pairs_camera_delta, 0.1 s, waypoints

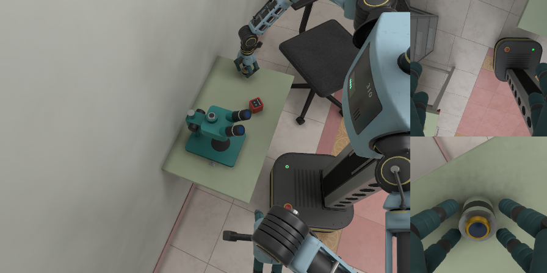R 198 -321 1333, 10 41 90, 66 66 -37, 40, tips 18 -28 131, 19 28 131, -19 28 131, -19 -28 131. L 136 242 623, 10 41 90, 10 -91 41, 112, tips 19 66 131, 19 -66 131, -19 -66 131, -19 66 131. Base. Camera 1124, -10 -42 -90

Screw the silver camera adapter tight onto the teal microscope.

R: position x=+1 y=+1 z=+2 rotation rx=+0.1 ry=-0.2 rz=+0.2 grip=-1 thumb thumb_x=+0 thumb_y=-1 thumb_z=+0 index index_x=+0 index_y=+0 index_z=+0 middle middle_x=+0 middle_y=+0 middle_z=+0 ring ring_x=+0 ring_y=+0 ring_z=+0 | L: position x=+0 y=+1 z=+0 | base forward=+0 left=+0 turn_left=+0.0
